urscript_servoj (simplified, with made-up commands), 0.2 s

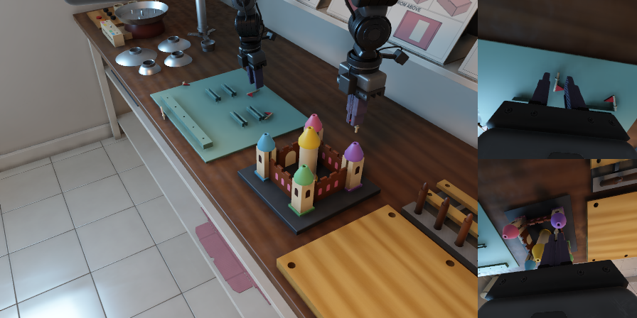R joints 89 8 -125 89 -54 0 -28, 441 -46 214, -1 0 -100, 32 -95 0, 4. L joints 56 65 -120 85 -22 -13 -55, 321 484 47, 11 3 -99, 31 -95 0, 31. Torso joints 707. Base. Camera 67 -816 748, 11 78 -61, 98 -17 -4
right: servoj([1.5546, 0.1433, -2.1881, 1.5593, -0.9507, -0.0025, -0.4822])
right: rq_move(245)
left: servoj([0.9777, 1.1365, -2.0926, 1.4814, -0.3912, -0.2261, -0.9537])
left: rq_move(172)
set_torso([0.707])
set_base([0.000, 0.000, 0.0000])

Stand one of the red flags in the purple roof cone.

right: servoj([1.5271, 0.1399, -2.2155, 1.5310, -0.9190, -0.0160, -0.5464])
right: rq_move(255)
left: servoj([0.9776, 1.1364, -2.0926, 1.4824, -0.3905, -0.2268, -0.9546])
set_base([0.000, 0.000, 0.0001])
